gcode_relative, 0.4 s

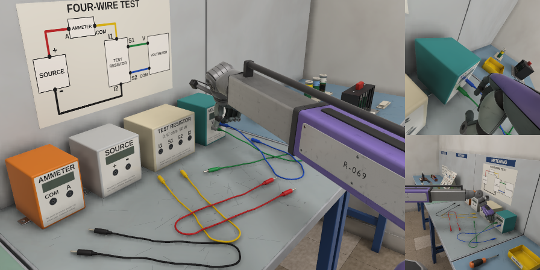R 563 -644 83, 19 -3 -98, -21 -98 -1, 18, tips 16 22 105, 17 74 106, 6 36 87, -9 31 79, -18 33 70. Base. Camera 304 426 532, 26 -88 -40, -96 -28 0

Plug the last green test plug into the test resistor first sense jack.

G91 G1 X-14.3 Y56.4 Z1.2 A0.7 B0.4 C24.0 S18.4
